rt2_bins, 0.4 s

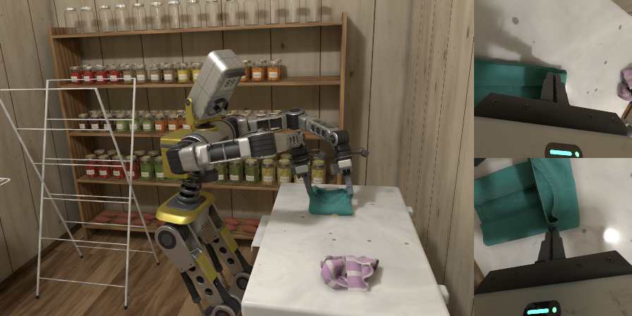R 438 73 929, 25 3 -97, 13 -99 0, 2. L 589 99 929, 26 -29 -92, 11 -94 33, 3. Base. Camera 724 -1401 1535, -35 89 -30, 93 36 -4

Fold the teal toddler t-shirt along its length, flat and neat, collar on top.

0 127 133 127 129 129 128 243 127 133 127 127 130 128 255 128 128 128
